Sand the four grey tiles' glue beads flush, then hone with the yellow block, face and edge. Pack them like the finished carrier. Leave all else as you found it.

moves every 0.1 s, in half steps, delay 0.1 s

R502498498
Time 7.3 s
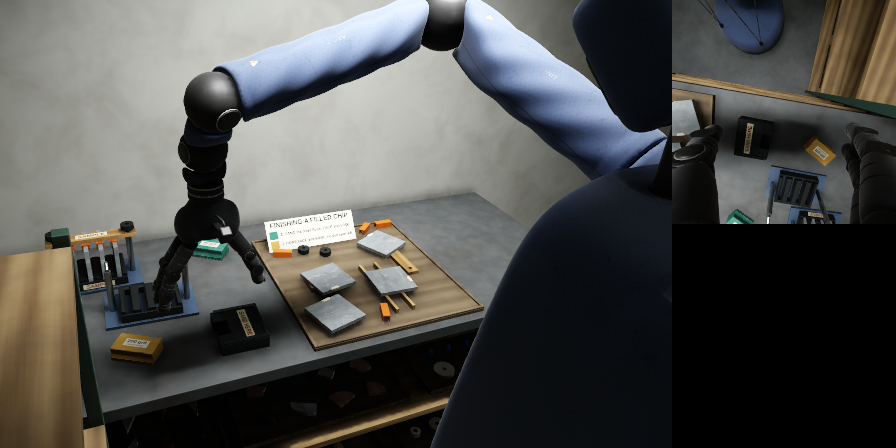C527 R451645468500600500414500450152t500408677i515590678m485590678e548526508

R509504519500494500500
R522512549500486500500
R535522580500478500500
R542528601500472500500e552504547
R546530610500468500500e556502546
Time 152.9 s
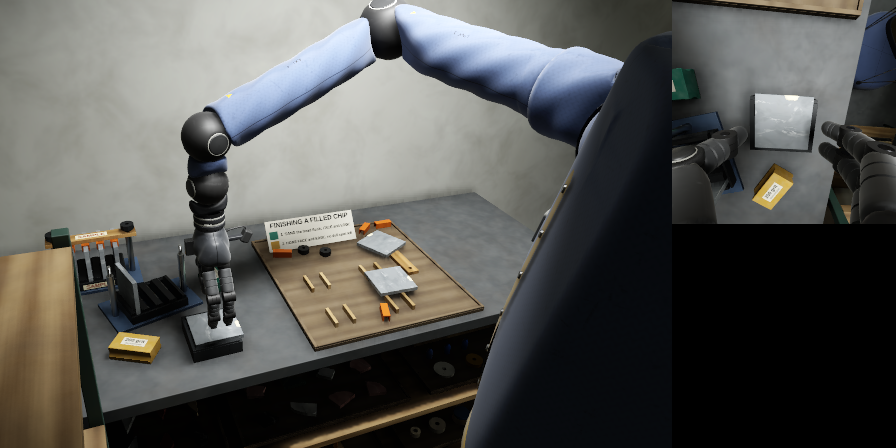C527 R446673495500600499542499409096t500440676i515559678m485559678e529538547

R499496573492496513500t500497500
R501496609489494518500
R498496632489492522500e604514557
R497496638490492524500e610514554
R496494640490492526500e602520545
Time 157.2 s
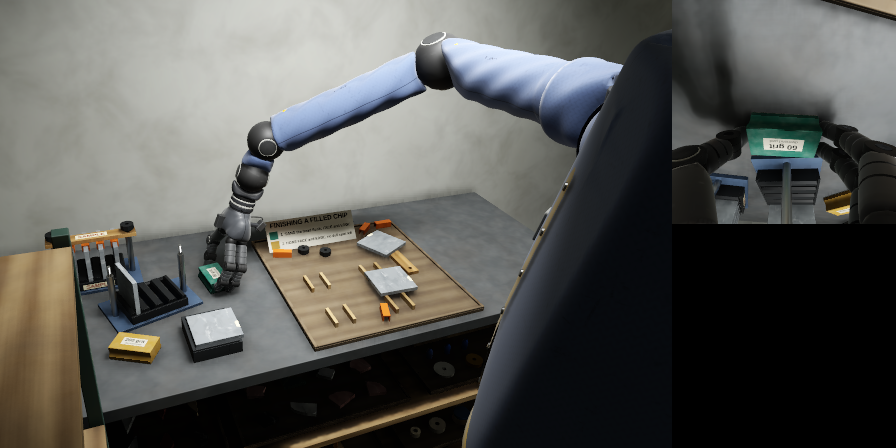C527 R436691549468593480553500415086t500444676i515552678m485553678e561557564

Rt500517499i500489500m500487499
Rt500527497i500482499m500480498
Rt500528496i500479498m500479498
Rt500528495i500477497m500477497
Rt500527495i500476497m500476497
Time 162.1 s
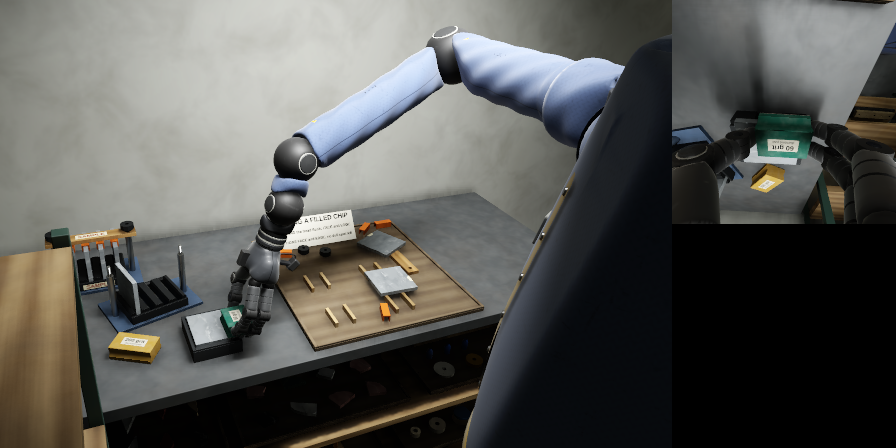C527 R458682497467593485542500409060t500458676i515540678m485541677e566554566

R497504509
R518504463
R506504487e495504497
R485504533e502498500
R497504507e500504498
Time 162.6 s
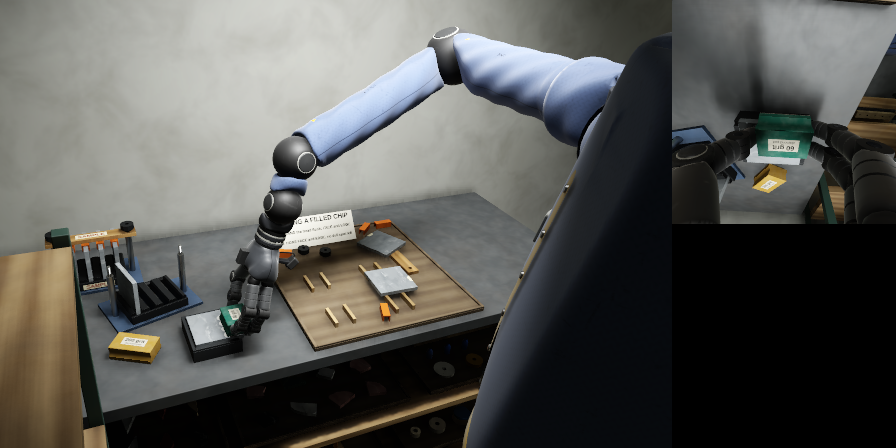C527 R457682498467593485541500409060t500458676i515540677m485541677e566553566

R520504460e498508500
R508504487e500506500
R487504532e507500503
R499504508
R518504463
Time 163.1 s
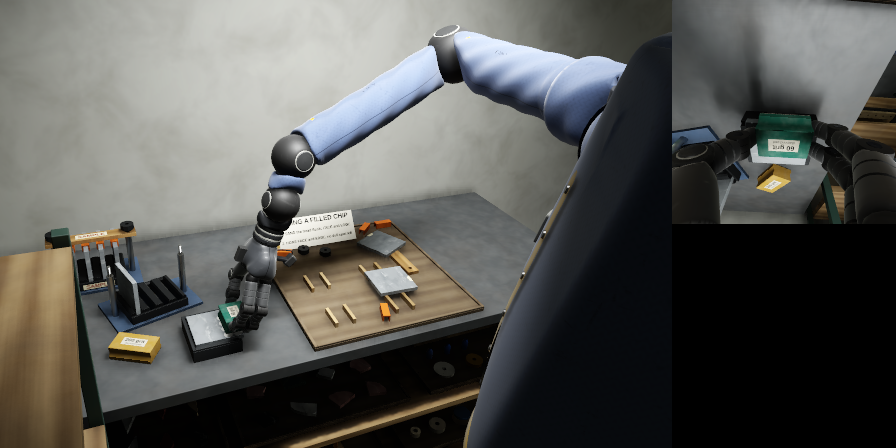C527 R457682498466593485541500409060t500458676i515540677m485540677e567553566

R506504487
R487504532
R499504508
R518504463
R506504487e498502500
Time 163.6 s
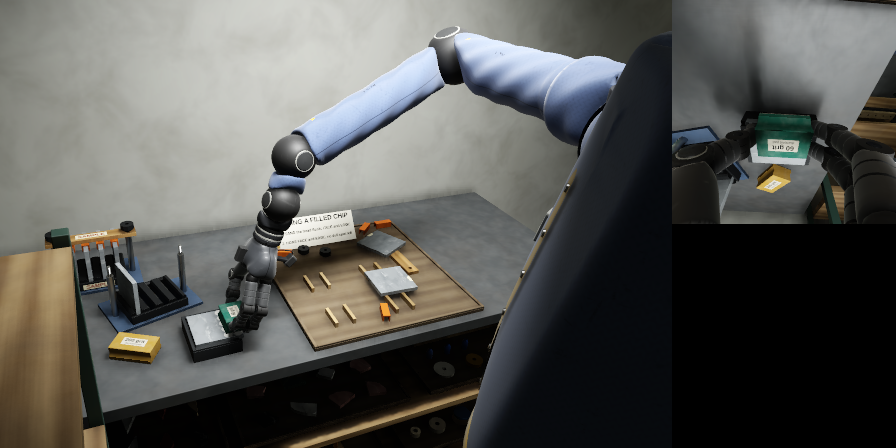C527 R459682495466593485542500409060t500458676i515540677m485540677e567554566

R487504532e504498501
R499504506e502504500
R518504461e493508497
R506504487
R487504534
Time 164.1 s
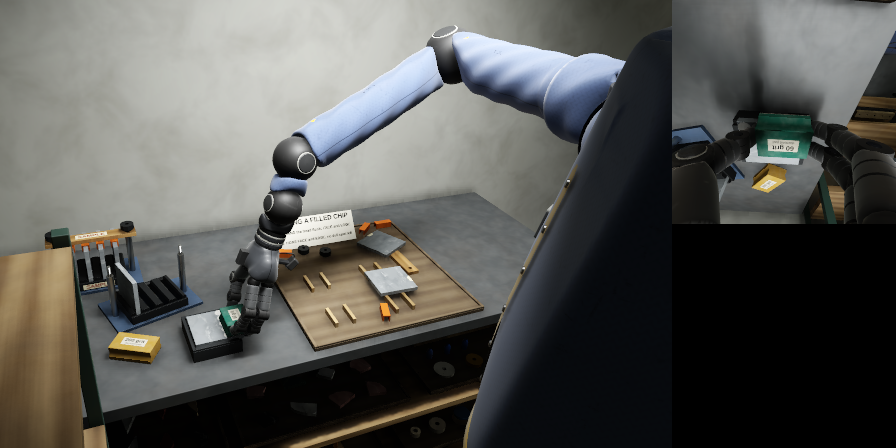C527 R458682495466593485542500409060t500458676i515540677m485541677e566554566

R500504510
R520504460
R508504487
R485504533e502496502
R497504509t500525494i500480495m500481497e500498500
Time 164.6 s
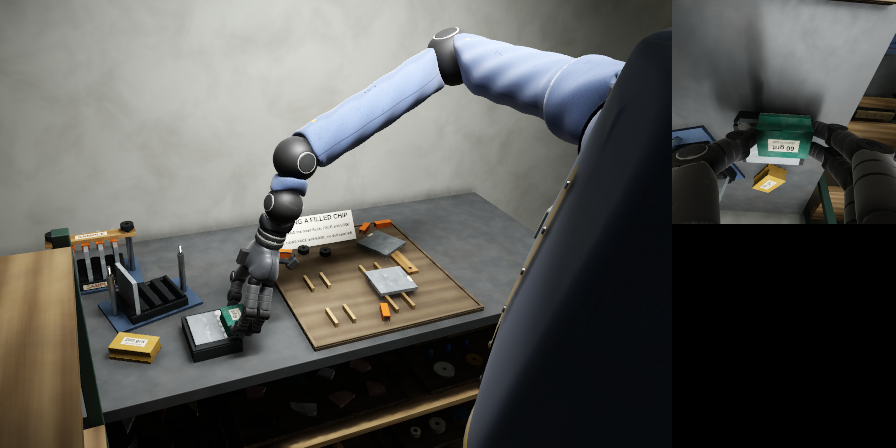C527 R457682498466593485541500409060t500458676i515540678m485541677e567553566

R518504461
R506504487
R487504532
R499504508
R518504463
